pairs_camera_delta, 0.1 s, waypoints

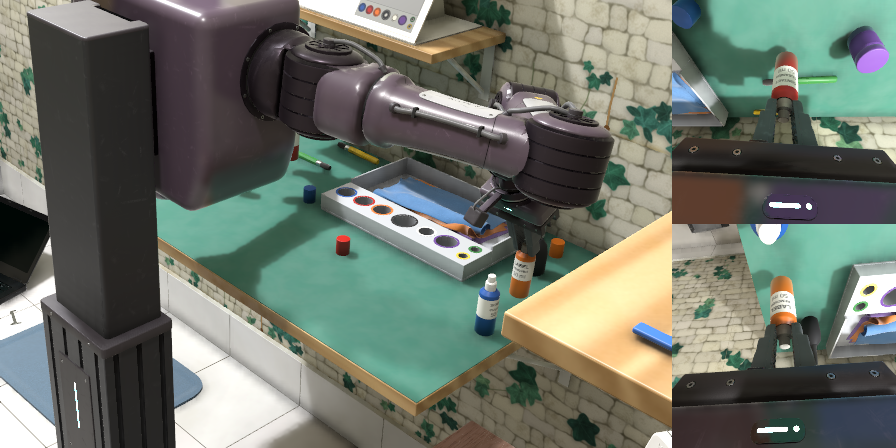R 301 32 1500, 26 66 70, -71 -37 61, 16. L -90 -219 1924, 30 69 66, -59 -41 70, 16. Base. Camera 852, 5 -88 -48

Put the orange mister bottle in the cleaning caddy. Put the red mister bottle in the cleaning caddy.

R: position x=-26 y=-30 z=+19 rotation rx=+0.2 ry=-3.3 rz=-1.7 grip=-16 | L: position x=+35 y=+9 z=-48 rotation rx=-0.3 ry=+7.4 rz=+4.2 grip=-16 | base forward=+0 left=-1 turn_left=+0.0
